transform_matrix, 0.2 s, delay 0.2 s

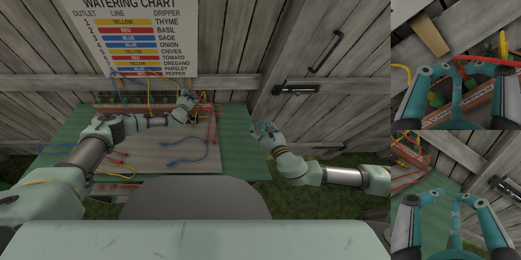R 479 -301 161, 97 10 -22, 10 -100 -1, 17, tips 0 -34 147, 8 4 147, -6 3 146. L 744 34 132, 97 -20 -16, -20 -98 3, 8, tips 0 25 131, 6 2 131, -4 1 132. Base. Head 0 53. Camera 100 -3 632, 60 0 -80, 0 -100 0
right matrix: 0.221 0.098 0.970 0.479 0.016 -0.995 0.097 -0.301 0.975 -0.006 -0.221 0.161; gripper: 0.017; thumb: 0.000 -0.034 0.147; index: 0.008 0.004 0.147; middle: -0.006 0.003 0.146
left matrix: 0.160 -0.195 0.968 0.744 0.000 -0.980 -0.198 0.034 0.987 0.032 -0.157 0.132; gripper: 0.008; thumb: 0.000 0.025 0.131; index: 0.006 0.002 0.131; middle: -0.004 0.001 0.132
base: 0.000 0.000 0.000
head: -0.002 0.921

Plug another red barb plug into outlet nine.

right matrix: 0.220 0.098 0.970 0.480 0.016 -0.995 0.097 -0.301 0.975 -0.006 -0.221 0.161; gripper: 0.016; thumb: 0.000 -0.034 0.146; index: 0.007 0.004 0.147; middle: -0.005 0.003 0.145
left matrix: 0.159 -0.194 0.968 0.745 -0.003 -0.981 -0.196 0.036 0.987 0.028 -0.156 0.135; gripper: 0.021; thumb: 0.000 0.012 0.124; index: -0.019 0.012 0.106; middle: 0.019 0.011 0.106
head: 0.000 0.920
